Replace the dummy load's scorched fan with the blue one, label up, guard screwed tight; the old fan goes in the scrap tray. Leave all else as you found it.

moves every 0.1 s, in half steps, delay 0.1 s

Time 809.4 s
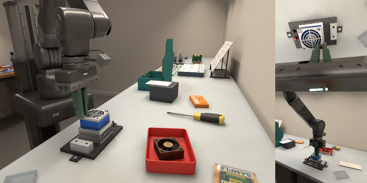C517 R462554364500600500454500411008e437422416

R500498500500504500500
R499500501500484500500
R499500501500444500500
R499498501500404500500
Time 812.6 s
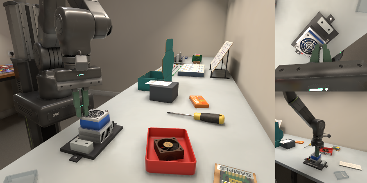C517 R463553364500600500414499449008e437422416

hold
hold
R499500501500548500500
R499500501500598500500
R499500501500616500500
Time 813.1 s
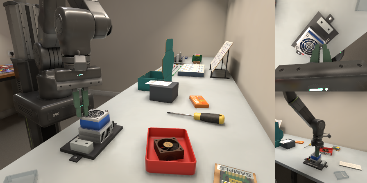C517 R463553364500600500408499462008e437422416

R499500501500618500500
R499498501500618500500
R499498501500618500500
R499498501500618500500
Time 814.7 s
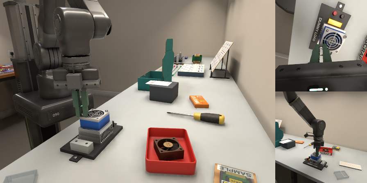C517 R463554364500600501600500495008e437422415

R499498501499618501500
R499498501499618501500
R499498501500618500500
R499498501500618500500
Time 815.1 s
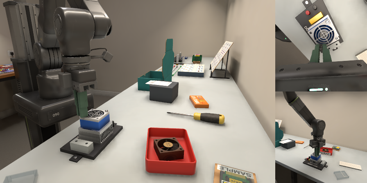C517 R463554364500600500559500419008e437422416

R499498501500618500500
R499498501500618500500
R499498501500610500510
R499498501500574500506
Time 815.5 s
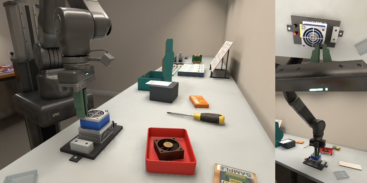C517 R463554364500600500473500404008e437422416

R499498501500532500500
R499498501500504500500
R499498501500484500500
R499498501500444500500
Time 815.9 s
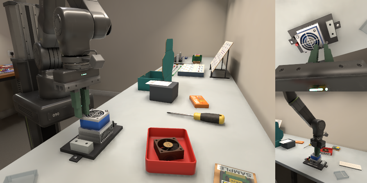C517 R463554364500600500442500418014e437422416

R499500501499404499500
R499500501499386499500
R499498501500384500500
R500498500500384500500
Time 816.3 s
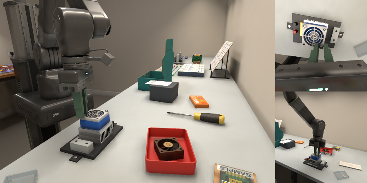C517 R462554364501600500501500400014e437422416

R500500500500384500500
R499500501500382500500
R499498501500382500500
R499498501500384500500
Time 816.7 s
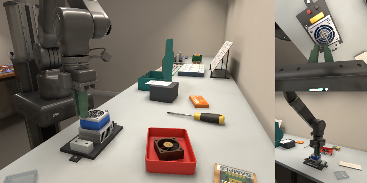C517 R463554364500600500578500438014e437422415

R500500503500384500500
R500500503500384500500
R499498501500384500500
R499498501500382500500
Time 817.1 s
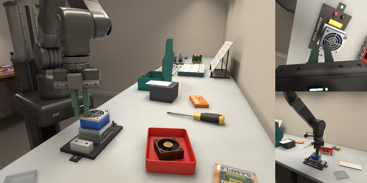C517 R463554364500600501598500522014e437422415

R499498501500382500500
R499500501500384500500
R499500501500384500500
R499500501500384500500
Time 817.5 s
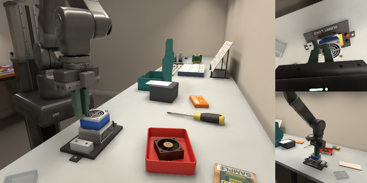C517 R463553364499600501545500589014e437422416

R499498501500384500500
R500498500500384500500
R500498500500382500500
R499500501500382500500
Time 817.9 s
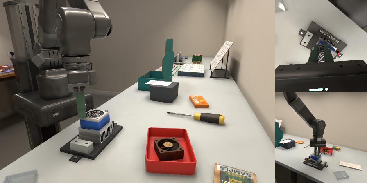C517 R463553364499600500459500591014e437422416

R499500501500384500500
R499498501500384500500
R499498501501384499500
R499498501501384499500
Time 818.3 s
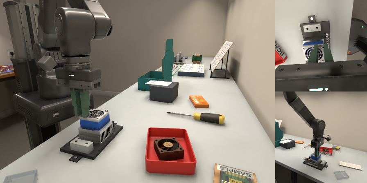C517 R463554364499600500403499525014e437422416

R500500500499390499486
R500500500499426499500
R499498501500466500500
hold
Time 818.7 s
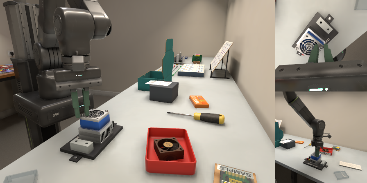C517 R463554364500600499412500452014e437422416

R499498501500498500500
hold
hold
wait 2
R499498501500550500500
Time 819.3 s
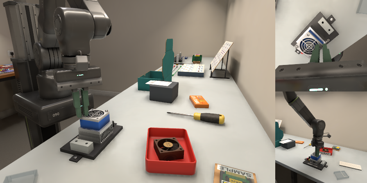C517 R463554364500600500414500448008e437422416

R499498501500600500500
R499498501500616500500
R499498501500616500500
R499498501500618500500
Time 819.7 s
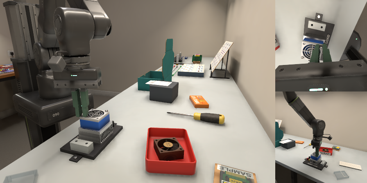C517 R463554364500600500401500516008e437422416

R499498501500618500500
R499498501500618500500
R499498501500618500500
R499498501500618500500
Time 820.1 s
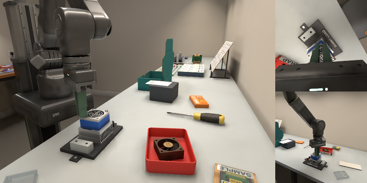C517 R463554364500600500451500587008e437422416

R499498501500618500500
R499498501500618500500
R499498501500618500500
R499498501500618500500
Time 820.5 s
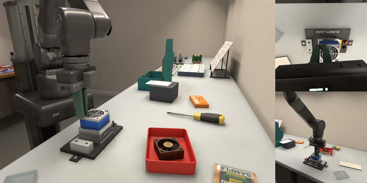C517 R463554364500600500538500593008e437422416

R499498501500618500500
R500498500500618500500
R500498500500618500500
R500498500500616500500
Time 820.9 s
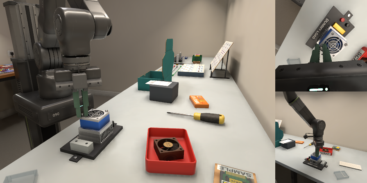C517 R463554364500600500592500539008e437422415

R500498500499616499500
R499498501499618499500
R497498500500618500500
R497498500500618500500
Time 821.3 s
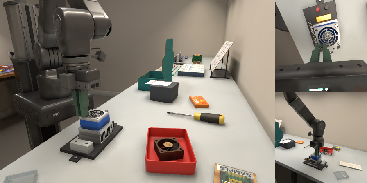C517 R463554364500600500582500443008e437422416

R497498500500618500500
R497496500500618500500
R497496500499618501500
R497496500499618501500
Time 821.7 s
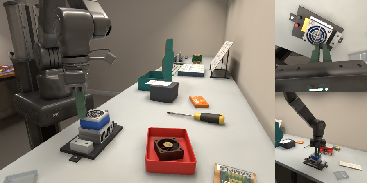C517 R463554364501600500518500402008e437422416

R497496500500610500510
R499496501500574500506
R499496501500532500500
R499498501500504500500
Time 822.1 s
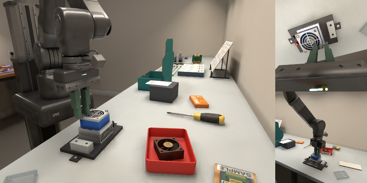C517 R463553364500600500443500418018e437422416

R499500501499484501500
R499500501499444501500
R499500501500404500500
R499498501500386500500
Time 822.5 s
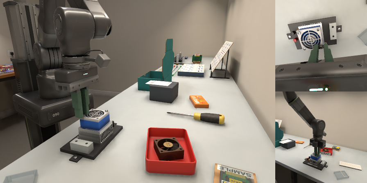C517 R463554364500600500469500405014e437422416

R499498501500384500500
R499498501500384500500
R499500501500384500500
R500500503500384500500
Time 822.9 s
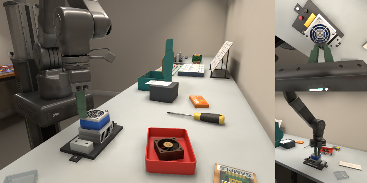C517 R463553364500600500554500416014e437422416

R500500503500382500500
R499498501500382500500
R499498501500384500500
R499498501500384500500
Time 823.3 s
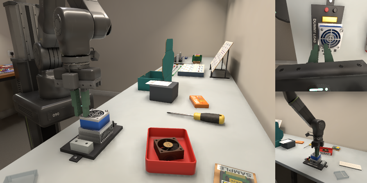C517 R463553364500600500599500489014e437422416

R499500501501384501500
R499500501500384500500
R500498500500382500500
R499498501500382500500
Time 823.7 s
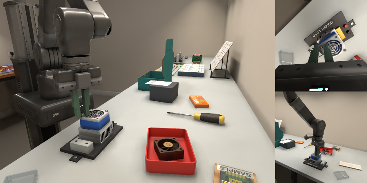C517 R463554364500600500572500570014e437422416

R499500501500384500500
R499500501500384500500
R499498501500384500500
R499498501500384500500
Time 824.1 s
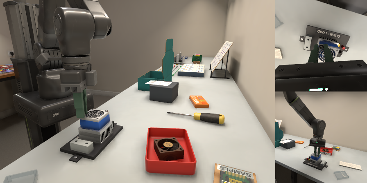C517 R463554364499600501491499600014e437422415

R499498501499384499500
R500500500499382499500
R500500500500382500500
R499498501500384500500
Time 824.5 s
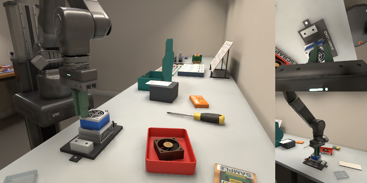C517 R463554364500600500417500555014e437422416

R499498501500384500500
R499498501500384500500
R500500503500390500486
R499500501500426500500
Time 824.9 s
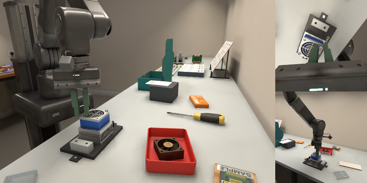C517 R463553364500600500404500471014e437422416

R499498501500466500500
hold
hold
hold
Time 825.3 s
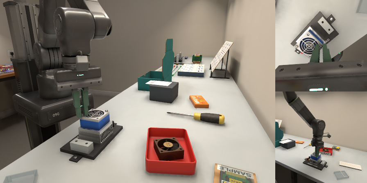C517 R463554364500600500414500448008e437422416

hold
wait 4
R497496500499548499500
R497496500499598499500
R497496500500616500500
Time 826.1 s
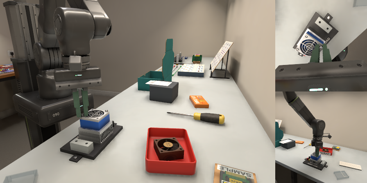C517 R463554364500600500404500472008e437422416

R497496500500618500500
R497496500500620500500
R497496500499620501500
R497496500500618503500
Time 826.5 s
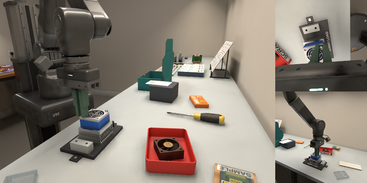C517 R463554364500600500412500547008e437422416

R497496500500618500500
R497496500500620500500
R497496500500620500500
R496496502500618500500
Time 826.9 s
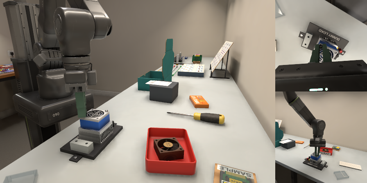C517 R463554364500600500494500600008e437422416

R496496502500618500500
R496496502500618500500
R496496502501618501500
R496496502501620501500
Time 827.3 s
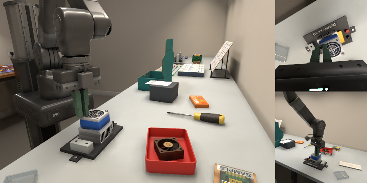C517 R463554364500600500566500576008e437422416

R496496502500620500500
R497496500499618501500
R497496500500618500500
R499496501500618500500
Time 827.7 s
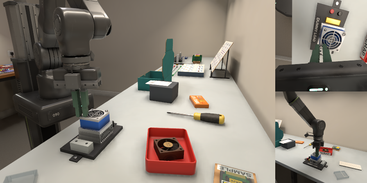C517 R463554364500600500599500485008e437422416

R499496501500618500500
R499496501500618500500
R497496500500618500500
R497496500500618500500
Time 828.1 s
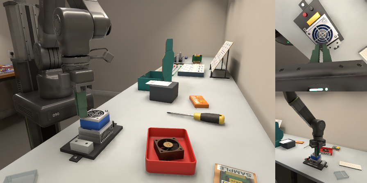C517 R463554364501600500549500413008e437422416

R497496500500618500500
R497496500500618500500
R497496500500610500510
R497496500499574501506
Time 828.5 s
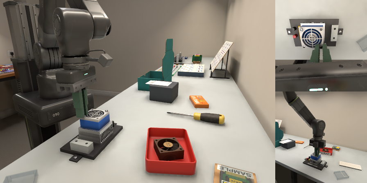C517 R463554364501600500463500407008e437422416

R497496500499534501500
R499496501500506500500
R499498501500484500500
R499500501500442500500
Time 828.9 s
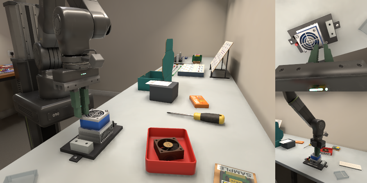C517 R462553364500600500444500417014e437422416

R500500503500404500500
R500500503500386500500
R499498501500384500500
R499498501500384500500
